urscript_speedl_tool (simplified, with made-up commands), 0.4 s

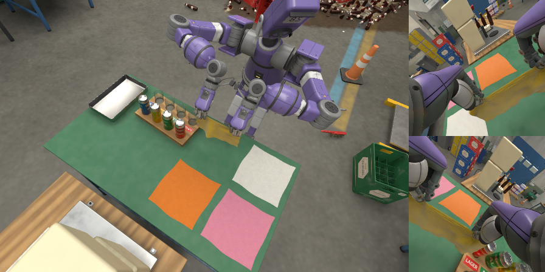R 54 807 614, 0 100 -1, -49 -1 -87, 0, tips 13 44 122, 20 54 126, 4 55 124, -13 50 122. L 182 807 532, -2 100 -1, 48 1 88, 0, tips 15 -37 124, 24 -48 125, 3 -46 125, -12 -47 122. Base. Camera 1035, 5 85 53, 100 -6 0

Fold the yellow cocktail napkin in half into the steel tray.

right: speedl(in_tool([-0.044, 0.038, -0.082, 0.00, 0.00, -0.31]), a=5)
right: rq_move(255)
right: set_thumb([0.000, 0.000, 0.000])
right: set_index([0.000, 0.000, 0.000])
right: set_middle([0.000, 0.000, 0.000])
right: set_ring([0.000, 0.000, 0.000])
left: speedl(in_tool([0.044, 0.008, -0.082, -0.01, -0.02, -0.29]), a=5)
left: rq_move(255)
left: set_thumb([0.000, 0.000, 0.000])
left: set_index([0.000, 0.000, 0.000])
left: set_middle([0.000, 0.000, 0.000])
left: set_ring([0.000, 0.000, 0.000])
set_base([0.000, 0.000, 0.000])
